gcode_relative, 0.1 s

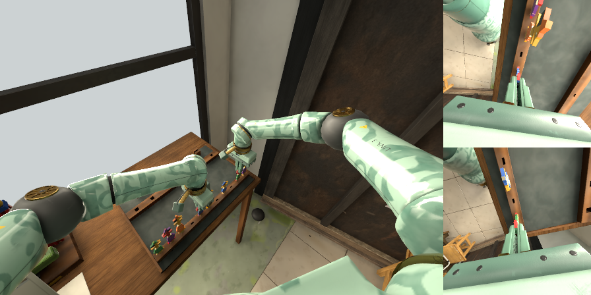R 527 -241 114, 0 0 -100, 88 48 1, 4. L 420 -42 102, 0 0 -100, 88 48 0, 4. Base. Camera 105 -25 689, 69 -22 -69, -31 -95 0

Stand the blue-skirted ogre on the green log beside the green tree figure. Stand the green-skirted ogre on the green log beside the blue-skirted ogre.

T1 G91 G1 X0.1 Y-0.1 Z4.2 A0.0 B0.0 C0.0 S0.2
T2 G91 G1 X0.2 Y0.0 Z4.5 A0.0 B0.0 C0.0 S0.0
